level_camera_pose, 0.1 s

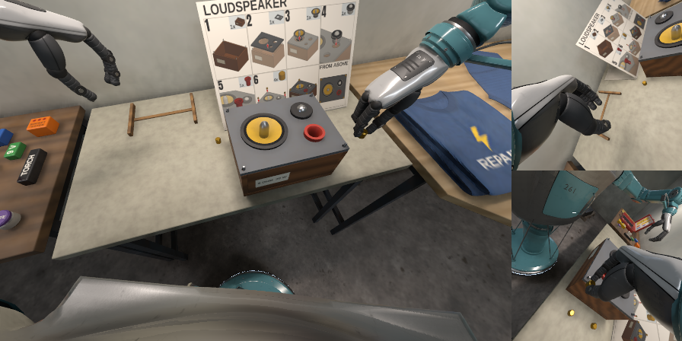R 216 270 255, 1 100 0, -97 1 -26, 4, tips 15 33 125, 16 59 126, 6 45 64. L -290 211 311, 0 100 0, -42 0 -91, 35, tips 15 -22 125, 21 -72 125, 4 -72 125. Base. Camera 425, 0 86 51, 100 0 0
R554567314501600500403501474004t500500500i500500500m500500500 L428553328500600500458500409035t500500500i500500500m500500500 B500500500

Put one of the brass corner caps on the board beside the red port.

R548565312500600500403500474000t500508498i501492498 Lt500501500
